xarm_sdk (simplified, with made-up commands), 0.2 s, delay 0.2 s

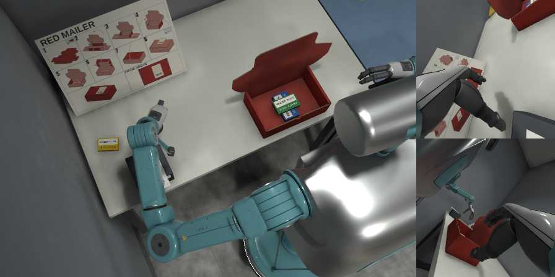R 318 -282 917, 22 74 -64, 18 62 77, 68, tips 15 5 124, 21 88 125, 4 88 125. L 481 388 895, 12 13 -98, -74 67 -1, 96, tips 15 12 123, 21 -102 125, 4 -106 125. Base. Camera -29 451 2122, 31 -15 -94, -43 -90 0
right.set_servo_cartesian([317.7, -282.1, 917.1, 130.0, 0.2, 163.8])
right.set_gripper_position(604)
right.move_thumb(14.7, 5.0, 124.2)
right.move_index(21.2, 88.1, 125.2)
right.move_middle(3.9, 88.4, 125.3)
left.set_servo_cartesian([480.9, 387.7, 894.9, -179.5, 10.1, -131.8])
left.set_gripper_position(850)
left.move_thumb(15.1, 11.9, 123.1)
left.move_index(20.6, -101.9, 125.4)
left.move_middle(4.1, -106.2, 125.4)
base.move(0.0, 0.0, 0.0)

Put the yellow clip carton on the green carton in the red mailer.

right.set_servo_cartesian([317.6, -281.9, 917.5, 130.0, 0.2, 163.8])
right.set_gripper_position(605)
right.move_thumb(14.7, 4.5, 124.2)
right.move_index(21.2, 88.3, 125.2)
right.move_middle(4.0, 88.5, 125.3)
left.set_servo_cartesian([510.1, 486.0, 894.5, -180.1, 10.3, -120.6])
left.move_thumb(15.3, 12.0, 123.4)
left.move_index(20.7, -105.9, 123.8)
left.move_middle(4.2, -106.3, 125.4)
base.move(0.1, -0.1, 0.0)
